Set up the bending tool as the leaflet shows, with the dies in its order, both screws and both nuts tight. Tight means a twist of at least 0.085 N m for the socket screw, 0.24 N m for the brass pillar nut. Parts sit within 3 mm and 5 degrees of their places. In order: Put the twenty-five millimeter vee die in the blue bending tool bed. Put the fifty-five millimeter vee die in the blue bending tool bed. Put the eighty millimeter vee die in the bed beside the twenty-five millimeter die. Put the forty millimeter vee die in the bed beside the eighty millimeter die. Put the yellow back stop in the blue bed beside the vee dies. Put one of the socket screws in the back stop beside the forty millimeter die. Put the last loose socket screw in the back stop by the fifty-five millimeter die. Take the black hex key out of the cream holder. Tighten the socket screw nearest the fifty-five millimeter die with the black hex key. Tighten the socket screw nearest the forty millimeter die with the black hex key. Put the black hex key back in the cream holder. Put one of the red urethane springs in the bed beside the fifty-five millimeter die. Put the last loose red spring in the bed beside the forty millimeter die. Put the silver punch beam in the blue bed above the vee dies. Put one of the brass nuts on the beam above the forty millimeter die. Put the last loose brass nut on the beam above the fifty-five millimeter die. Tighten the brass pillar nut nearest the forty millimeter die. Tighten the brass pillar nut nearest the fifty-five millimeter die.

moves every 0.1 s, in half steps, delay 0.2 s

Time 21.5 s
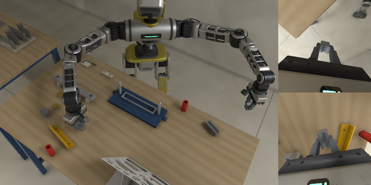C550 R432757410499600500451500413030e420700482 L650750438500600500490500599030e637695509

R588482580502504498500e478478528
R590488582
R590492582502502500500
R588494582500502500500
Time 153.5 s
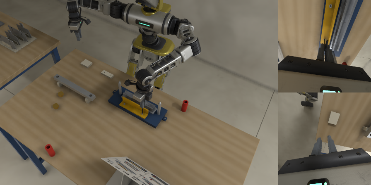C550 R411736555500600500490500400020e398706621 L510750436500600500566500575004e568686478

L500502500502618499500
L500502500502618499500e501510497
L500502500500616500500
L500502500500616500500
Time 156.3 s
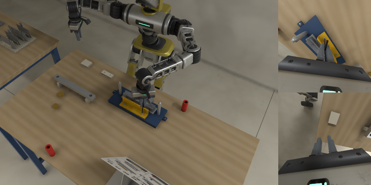C550 R411736555500600500490500400020e398706621 L510749435500600500404500472004e570694476

L500502500500382500500
L498500501500384500500e497490502
L500500500500384500500
L500500500500382500500e498488504
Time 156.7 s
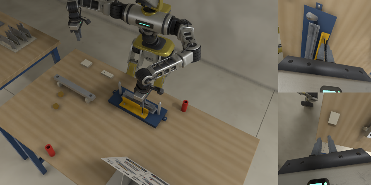C550 R411736555500600500490500400020e398706621 L510749435500600500462500408004e570692476

L500500500500382500500
L500498500500384500500
L501500502501384502500e498490501
L500500500501384502500
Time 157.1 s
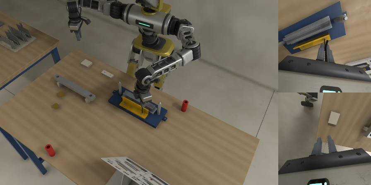C550 R411736555500600500490500400020e398707621 L510749435500600500548500412004e569690477

L500500500500384500500
L500500500500382500500e496486505
L500500500500382500500
L500500500500384500500
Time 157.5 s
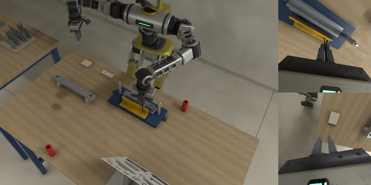C550 R411736555500600500490500400020e398706621 L510749436500600500598500482004e569689477

L500500500500384500500e495486503
L500500500500384500500
L500500500500390500500
L500500500500404500500e494488506
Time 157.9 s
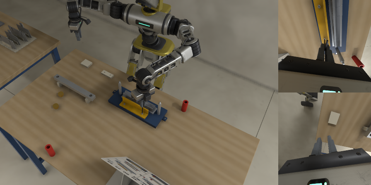C550 R411736555500600500490500400020e398706621 L510749435500600500575500566004e568685478

L500500500500444500500
L500500500500482500500
hold
L500500500
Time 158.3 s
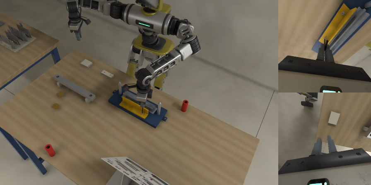C550 R411736555500600500490500400020e398707621 L510749435500600500520500598004e566683479

hold
L500502500
L500506500
L500508500
L500508500500506500500
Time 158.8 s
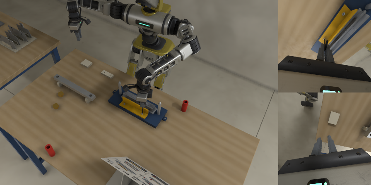C550 R411736555500600500490500400020e398707621 L510749435500600500517500599004e567683479

L500506500500542500500
L500502500500574500500
L500502500500554500500
L500502500500518500500
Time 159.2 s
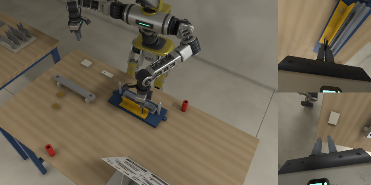C550 R411736555500600500490500400020e398707621 L510750435500600500538500592004e567685479

hold
hold
L500502500500550500500e500498500
L500502500500600500500
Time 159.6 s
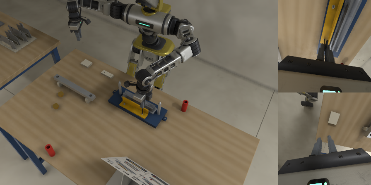C550 R411736555500600500490500400020e398707621 L510750435500600500553500585004e567686478

L500502500500614500500
L500502500500616500500e505512497
L500502500500616500500
L500502500500616500500
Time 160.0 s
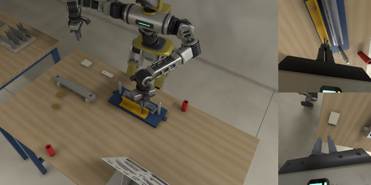C550 R411736555500600500490500400020e398706621 L510751436500600500595500531004e568687478

L500502500500616500500e502508496
L499502498502616499500
L499502498502618499500
L500502500500618500500e503508498
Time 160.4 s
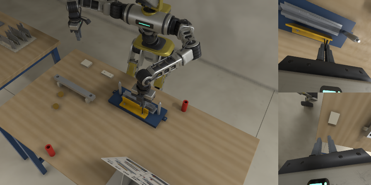C550 R411736555500600500490500400020e398706621 L510751436500600500584500445004e569689477

L500502500499616503500
L500502500500616500500
L498502501500616500500e498508497
L500502500500616500500
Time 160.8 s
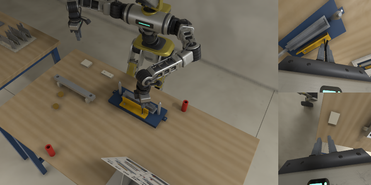C550 R411736555500600500490500400020e398706621 L510751435500600500510500400004e570692477

L500502500500616500500
L500502500500618500500e502506499
L500502500500618500500
L498502501500616500500
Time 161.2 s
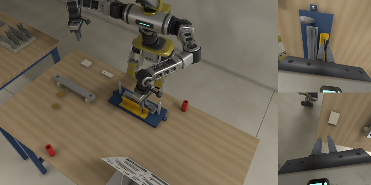C550 R411736555500600500490500400020e398706621 L510751435500600500437500422004e570694476

L498502501502616499500e500506500
L500502500503616501500
L500502500501616502500e502504499
L500500500500608500500
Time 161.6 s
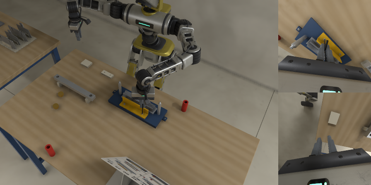C550 R411736555500600500490500400020e398706621 L510751435500600500400500501004e570695476

L500492500500560500500
L500486500500504500500
L500484500500452500500
L498494501500416500500e499490503
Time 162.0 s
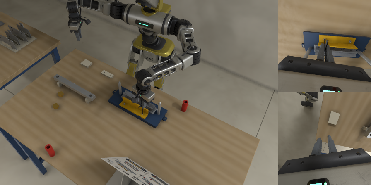C550 R410736555500600500490500400020e398707621 L510751435500600500425500566004e570696476

L500500500500396500500
L500500500500388500500
L500500500500384500500e498494501
L500502500500384500500
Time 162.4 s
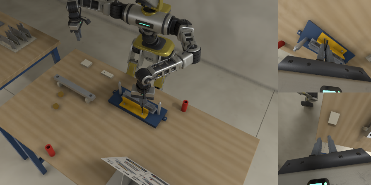C550 R411736555500600500490500400020e398706621 L510749435500600500400500505004e570695476

L500500500500384500500e499488503
L500500500500384500500
L498500501500384500500
L500502500500382500500e497490502
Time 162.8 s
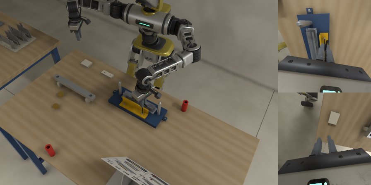C550 R411736555500600500490500400020e398706621 L510749435500600500433500426004e570693476

L500500500500382500500
L500498500500384500500
L500500500500384500500e498490504
L500500500500384500500
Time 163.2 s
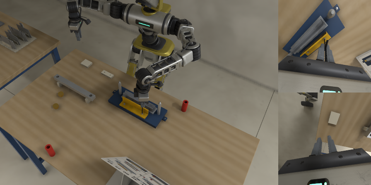C550 R410736555500600500490500400020e398706621 L510749435500600500516500401004e569691477

L500500500500384500500e498488504
L500502500500382500500
L500500500500382500500
L500500500498384501500e498486504
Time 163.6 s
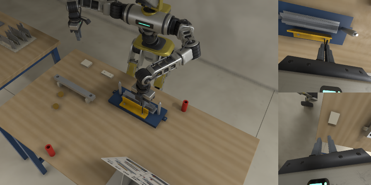C550 R410736555500600500490500400020e398706621 L510749435500600500581500441004e569689477

L500500500498384501500
L500500500501384502500
L500500500501384502500e495488503
L500500500500384500500
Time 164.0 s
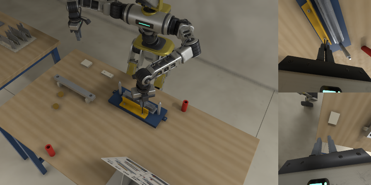C550 R411736555500600500490500400020e398706621 L510749435500600500596500527004e568687478

L500500500500390500500
L500500500500404500500e493486504
L500500500500442500500
hold
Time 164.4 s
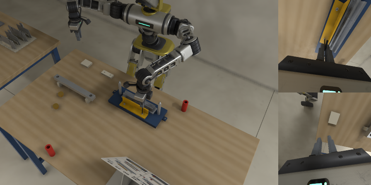C550 R410736555500600500490500400020e398706621 L510749435500600500533500594004e567685479

L500500500500498500500
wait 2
L500502500
L500506500
L500508500
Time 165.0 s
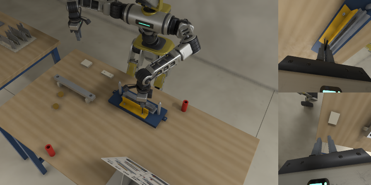C550 R411736555500600500490500400020e398706621 L510749435500600500517500599004e567683479

L501508502500506500500
L500506500500542500500
L500504500500574500500
L500502500500554500500
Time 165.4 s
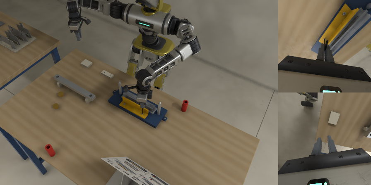C550 R411736555500600500490500400020e398706621 L510751435500600500519500598004e567684479

hold
hold
hold
L500502500500550500500e500502500
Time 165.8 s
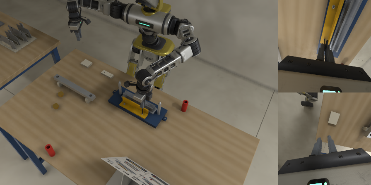C550 R411736555500600500490500400020e398706621 L510751435500600500552500585004e567686478

L500502500500600500500
L500502500500616500500
L500502500502616499500e502510496
L500502500502616499500
